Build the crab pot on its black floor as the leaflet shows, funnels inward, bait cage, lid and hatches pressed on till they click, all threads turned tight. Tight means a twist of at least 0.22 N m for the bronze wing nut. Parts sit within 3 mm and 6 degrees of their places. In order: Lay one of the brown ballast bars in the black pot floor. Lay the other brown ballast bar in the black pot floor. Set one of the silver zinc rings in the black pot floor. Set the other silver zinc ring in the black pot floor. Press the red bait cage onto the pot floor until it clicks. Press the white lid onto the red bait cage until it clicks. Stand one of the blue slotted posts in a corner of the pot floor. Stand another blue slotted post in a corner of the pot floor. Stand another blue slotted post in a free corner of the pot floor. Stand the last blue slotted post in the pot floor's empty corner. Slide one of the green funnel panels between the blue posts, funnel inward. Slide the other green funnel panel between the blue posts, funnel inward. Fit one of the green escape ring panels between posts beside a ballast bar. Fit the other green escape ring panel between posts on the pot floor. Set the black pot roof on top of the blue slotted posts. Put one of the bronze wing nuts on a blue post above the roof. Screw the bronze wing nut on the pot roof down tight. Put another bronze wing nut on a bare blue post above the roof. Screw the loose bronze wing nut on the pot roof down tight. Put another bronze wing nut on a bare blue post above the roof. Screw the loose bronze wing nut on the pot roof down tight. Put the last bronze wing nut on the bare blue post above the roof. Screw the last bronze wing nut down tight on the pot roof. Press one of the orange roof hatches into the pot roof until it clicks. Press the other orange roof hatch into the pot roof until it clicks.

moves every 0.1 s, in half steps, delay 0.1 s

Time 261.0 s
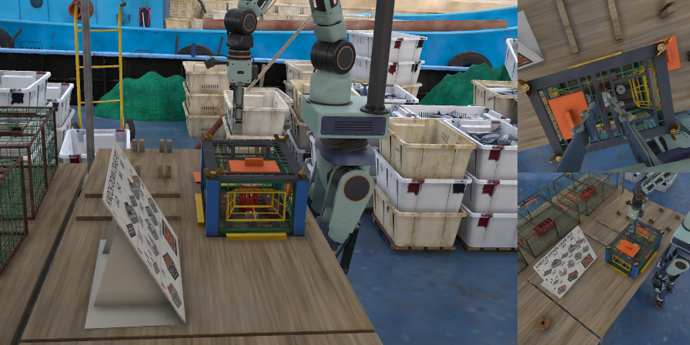C518 R488609695501600500489501599027e536483743

R446516612503496500500
R453518614501496501500
R467522616501496501500
R478530616501496501500
R488548609
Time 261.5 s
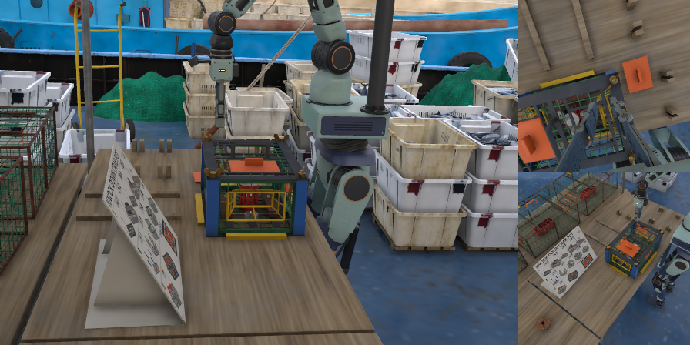C518 R474614729501600500486500599027e532482753

R492568602
R492586588501498501500
R491598572
R491598555
R488590541
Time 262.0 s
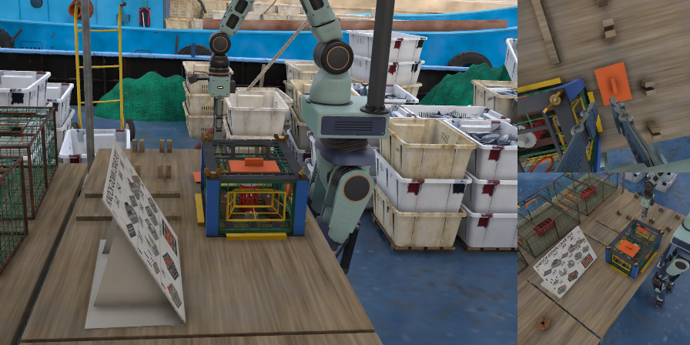C518 R473633752501600500484500599027e518488757

R489570528
R493546516
R499522507
hold
R500500500
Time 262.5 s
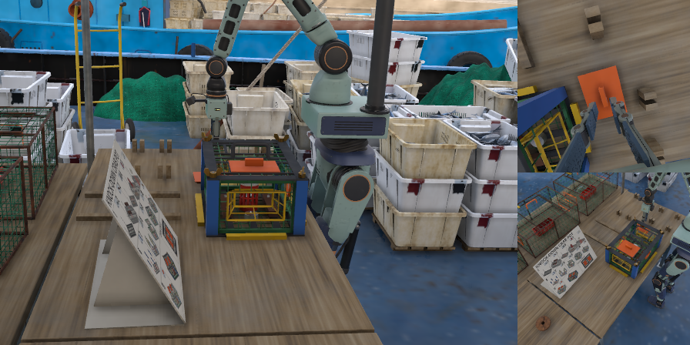C518 R471649759500600500484500599027e503497759

hold
R499504499
R499518499
R496538499
R497552500
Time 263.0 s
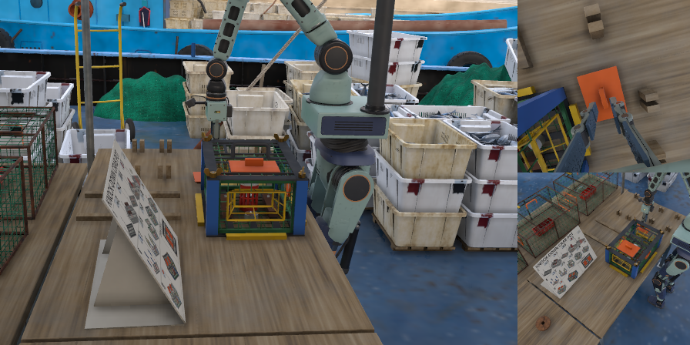C518 R470653759500600500484500599027e500500759

R499556499
R500546500500500500500
R500534500500500500473
R500518500
R500508500
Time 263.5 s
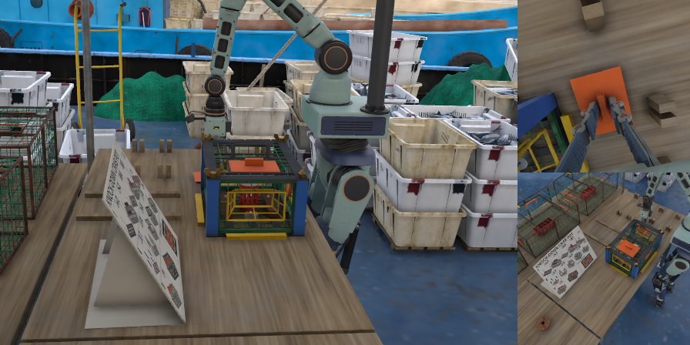C518 R470664759501600500484500599020e492508759

hold
hold
R500480500
R500454500
R500422500
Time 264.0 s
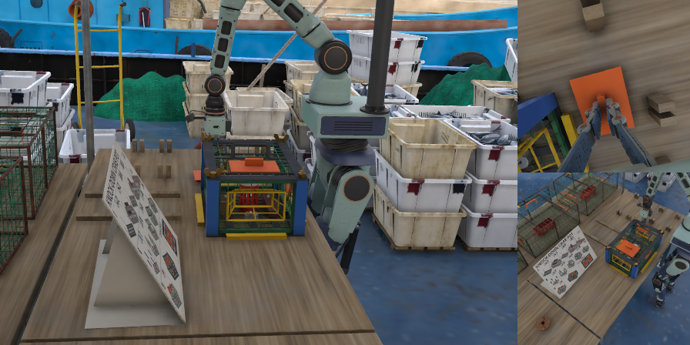C518 R470661759500600500484500599011e493508759

R499400499
R494386497
R491378494
R487376487501498499500
R483380478
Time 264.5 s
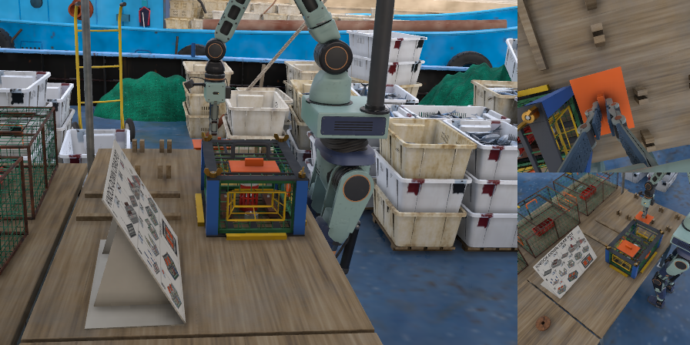C518 R468629757500600501484499599011e519487759

R483396452
R485414424
R498448397
R512478383499504499500
R532500380497506500500
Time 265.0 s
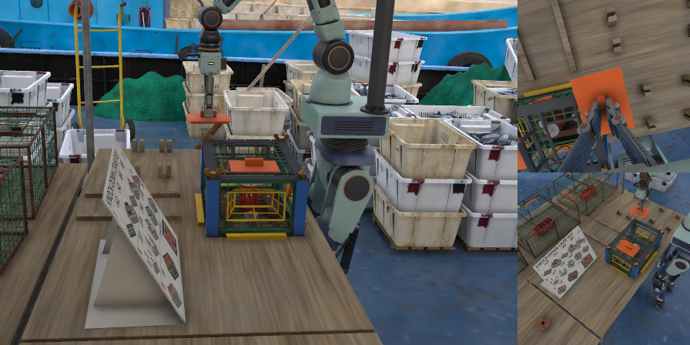C518 R466611739501600501484499599011e530483756

R547508386499506501500
R568514402
R586520419499504499500
R592526453
R589528484
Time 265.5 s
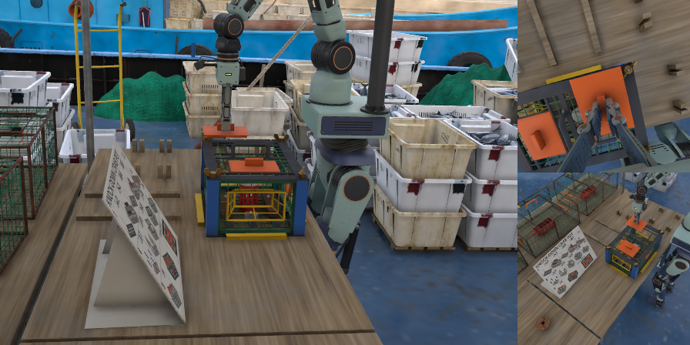C518 R485615712500600501489499599011e535482747

R571524502
R548518508
R521508507
hold
hold
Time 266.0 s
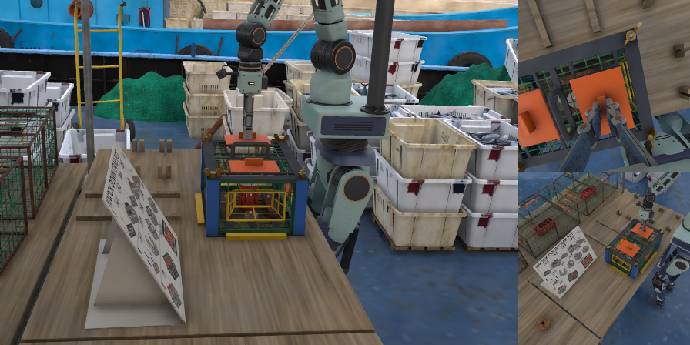C518 R496619713500600501489500599011e539481748

R500500500
R500502500
R500510500
R500520500
R500522500
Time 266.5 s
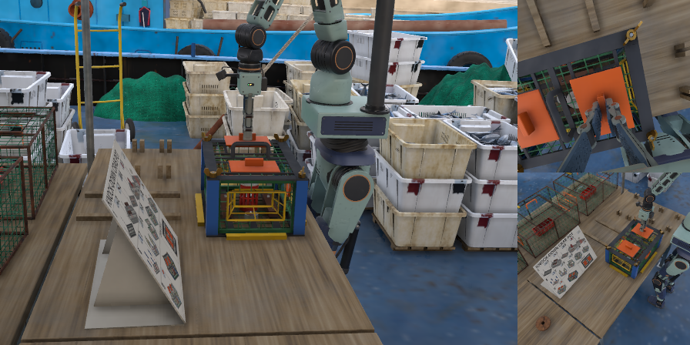C518 R496621713501600501489499599011e538481748

R500520500
R500518500
R500516500
R500518500
R500520500
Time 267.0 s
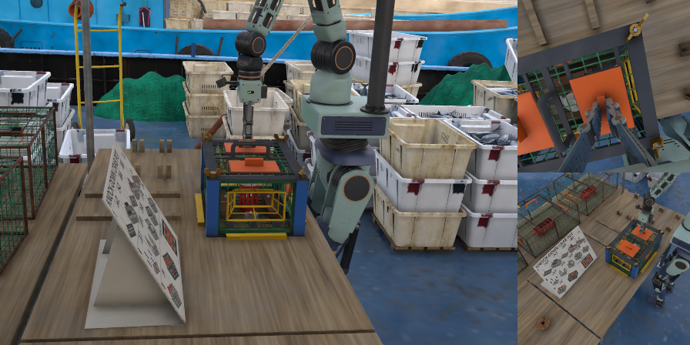C518 R496625713501600501489499599011e534483745

R500528500
R500534500
hold
R499534499
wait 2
R499524499
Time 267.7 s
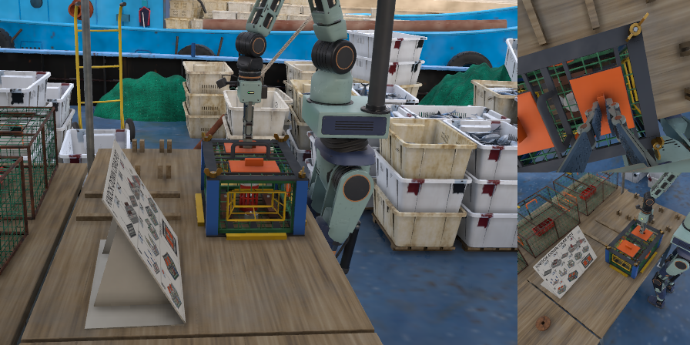C518 R497626713500600500489500599011e533483744

R499514499
R499504499
R499498499
R499496499
hold
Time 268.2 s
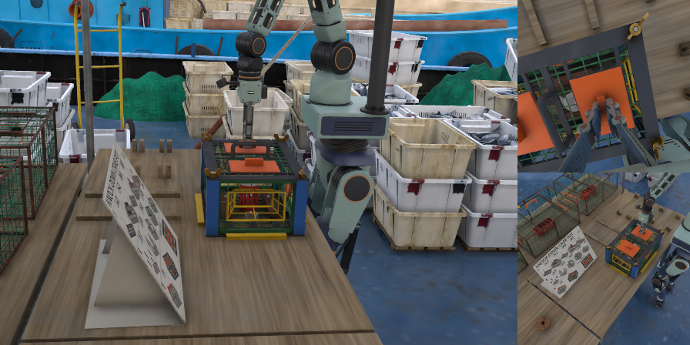C518 R497626713500600501489500599011e534483745

hold
R499498499500500500511
R499496499
R499482499
R496470501
R473462504
R442464505500502500500
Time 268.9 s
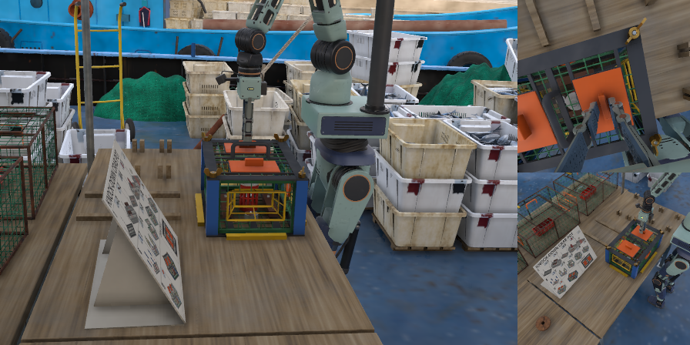C518 R495621713500600500488500599022e537482748

R415466504501502499500
R410472504
R441484503
R479496502e498504487
Re510500484
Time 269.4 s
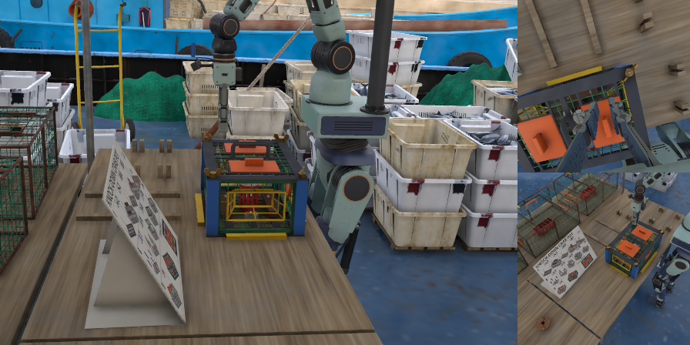C518 R478614714502600501489499599022e531483747

R504484484503498497540
R503454463506496491540
R519434463506496491540
R549428493501500499540
R568434516496502504540
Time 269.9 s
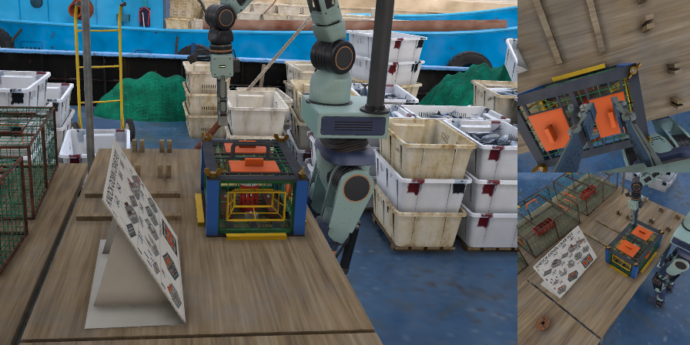C518 R480604708506600504487497599047e538481747

R572446523496502507540
R558464518497502506540
R543478511497500503540
R524488507499500501540
R510494504501500499527
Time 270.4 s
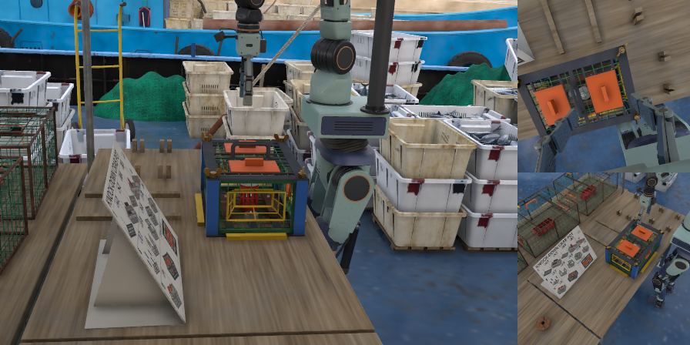C518 R495593712500600500489500599111e554477759

hold
hold
hold
hold
hold
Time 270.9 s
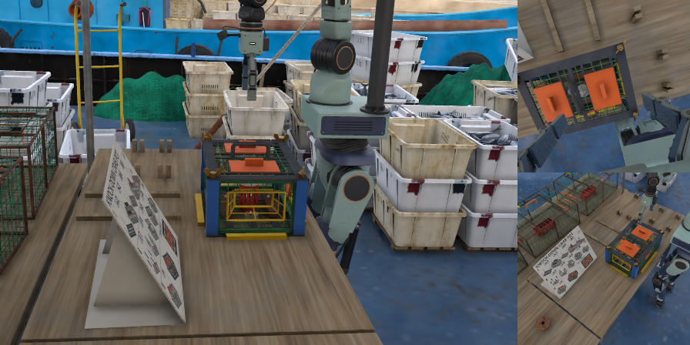C518 R496592713501600501489499599138e555477760

hold
hold
hold
hold
hold
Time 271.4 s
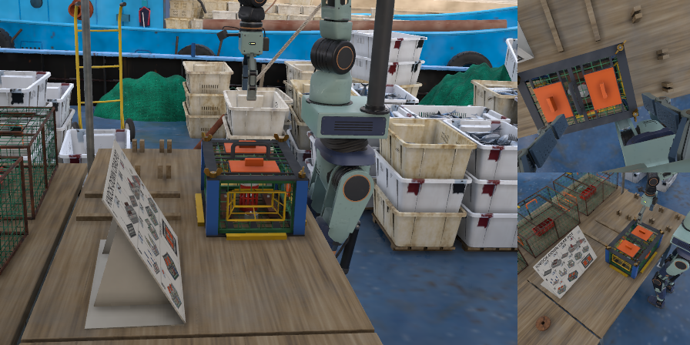C518 R496592713501600501489499599138e555477759

done
